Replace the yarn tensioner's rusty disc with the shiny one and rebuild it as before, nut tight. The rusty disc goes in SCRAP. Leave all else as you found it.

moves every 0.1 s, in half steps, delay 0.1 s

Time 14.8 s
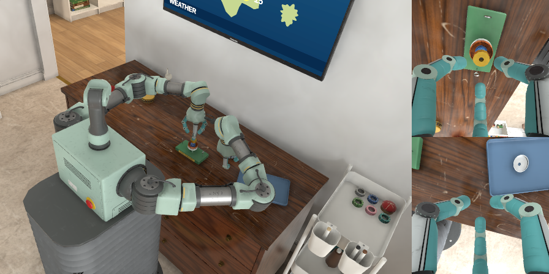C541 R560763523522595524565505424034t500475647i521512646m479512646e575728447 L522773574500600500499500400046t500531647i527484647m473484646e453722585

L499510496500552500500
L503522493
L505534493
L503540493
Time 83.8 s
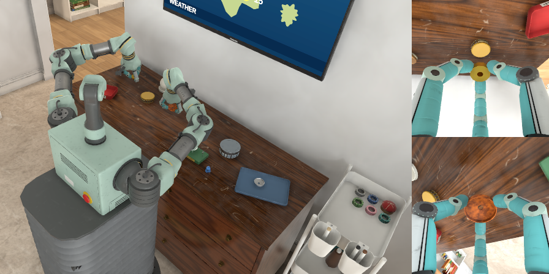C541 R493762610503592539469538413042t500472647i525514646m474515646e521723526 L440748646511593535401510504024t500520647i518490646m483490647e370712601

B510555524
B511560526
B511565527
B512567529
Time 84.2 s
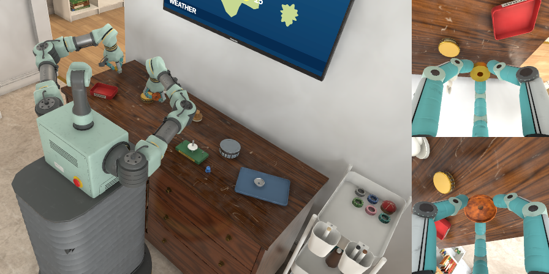C541 R469763631500592539475538411042t500472647i525514646m474515646e504723548 L415748663509593535401511497024t500520647i518490646m483490647e348712613

B512568530
B512568530
B511567529
B511564528
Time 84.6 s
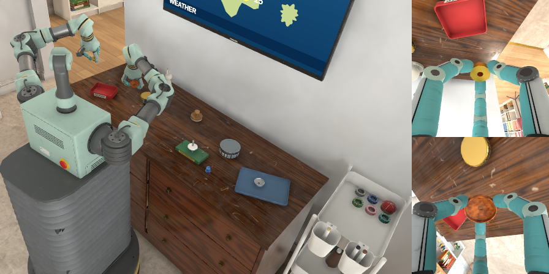C541 R438763654497592539482538409042t500472647i525514646m474515646e479723574 L381748682506593536401511489024t500520647i518490646m483490647e318712627

B510560526
B510555524
B509549521
B508541518
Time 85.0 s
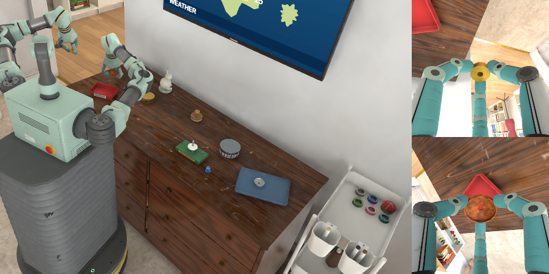C541 R408763673495592538489538408042t500472647i525514646m474515646e456723596 L350748696504593536402511482024t500520647i518490646m483490647e291712637

B506534514
B505525511
Ri490494497m511491496 B503516507
hold
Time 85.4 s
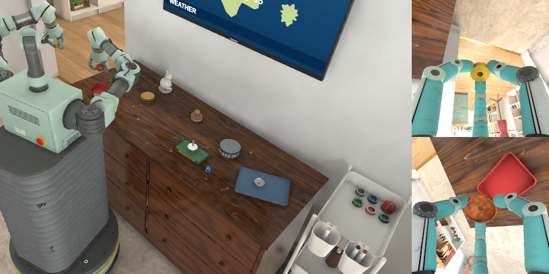C541 R390763683493592538493538408042t500472647i525514646m474515646e441723608 L331748704502593536403511478024t500520647i518490646m483490647e275712642

hold
hold
hold
hold
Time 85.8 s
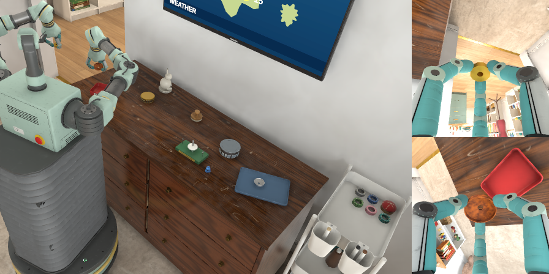C541 R389762683492592538493538408042t500472647i525514646m474514647e440723610 L329748704502593537403510477024t500520647i518490646m483490647e273712643

hold
hold
hold
hold
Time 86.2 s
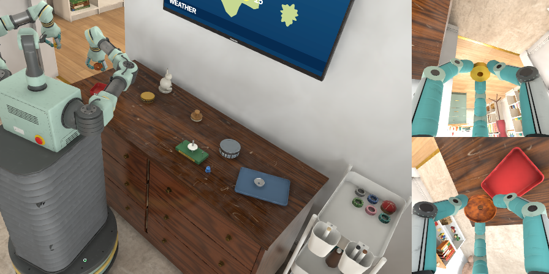C541 R388763684493592538493538408042t500472647i525514646m474514647e439723610 L328748705502593536403511477024t500520647i518490646m483490647e273712642

hold
hold
hold
R505522495
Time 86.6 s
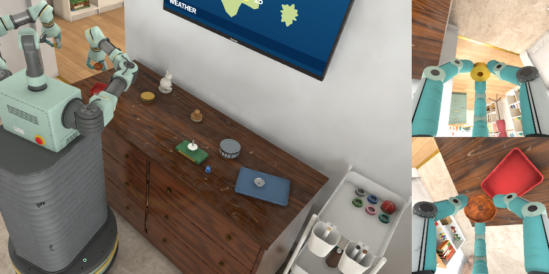C541 R389762684493592538493538408042t500472647i525514646m474514647e439723610 L329748704502593537403511477024t500520647i518490646m483490647e273712642

R511550492
R517586491500502500500e517552495
R521606490e521560492
R519604491e519558491
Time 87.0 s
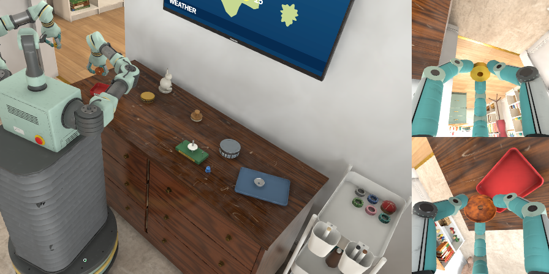C541 R390771683493592538493538408042t500472647i525514646m474514647e441727609 L329748704502593537403511477024t500520647i518490646m483490647e273712642

R514586489e511558492
R507552493e501540496
hold
Ri491493497m512493495
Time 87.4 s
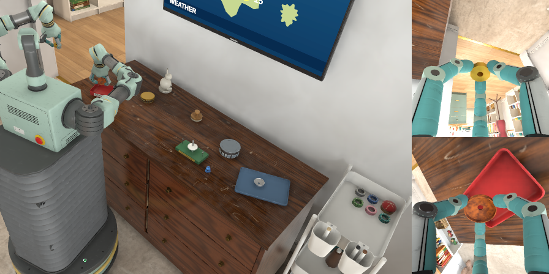C541 R392785682493592538493538408042t500472647i525514646m474514647e444736608 L329748704502593536403511477024t500520647i518490646m483490647e273712642

hold
hold
R505516495
R507534495502500498500
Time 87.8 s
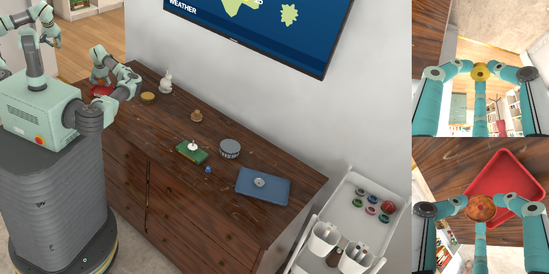C541 R392785682493592538493538408042t500472647i526514647m475515646e444737608 L329748704502593537403511477024t500520647i518490646m483490647e273712642

R507550493i489494496m510492496e499526496
R505552495e496520499
R503548495e496518499 Li489505495m512509494
R501542496
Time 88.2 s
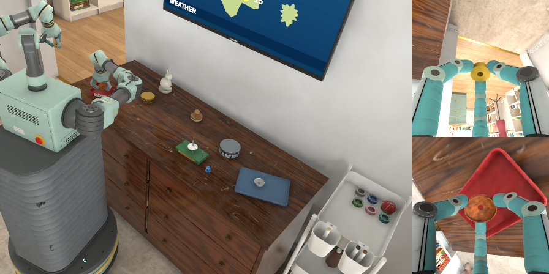C541 R393793682494592539493538408042t500472647i525514647m475515646e445740607 L329748704502593536403511477024t500520647i518490646m483490647e273712642

R501528496
hold
hold
hold
